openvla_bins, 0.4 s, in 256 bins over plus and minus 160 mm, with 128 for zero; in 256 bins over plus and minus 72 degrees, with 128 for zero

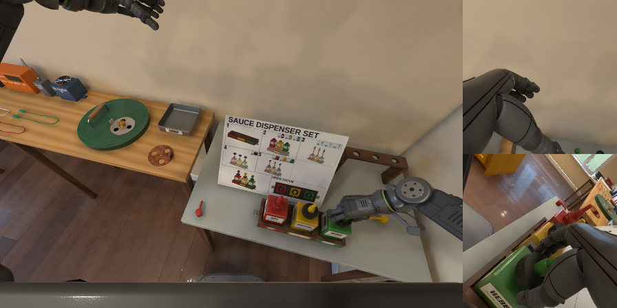R 351 202 621, 0 57 82, -100 -4 3, 54, tips 13 6 105, 20 72 105, 5 73 106, -8 34 55, -18 32 49. L -143 -267 379, 81 27 52, 11 80 -59, 81, tips 13 10 103, 18 -89 104, 3 -89 105, -11 -90 102, -24 -88 86. Base. Head 0 55. Camera 769, 0 -57 -82

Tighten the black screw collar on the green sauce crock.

128 128 128 128 128 127 171 128 128 128 128 128 128 128 128 128 128 128 128 128 128 128 128 128 128 128 128 128 255 128 128 128 128 128 128 128 128 128 128 128 128 128 128 128 128 128 128 128 128
